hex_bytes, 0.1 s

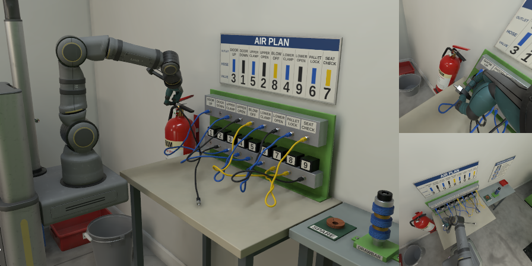R -111 311 1428, -32 93 17, 56 5 83, 1, tips 17 30 89, 15 48 91, 5 38 52. Base. Camera 1426, 0 28 96, 100 0 0

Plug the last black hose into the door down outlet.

7DA8717C876F81795AFFF7EE7D78197EF81B81A800800800800800800
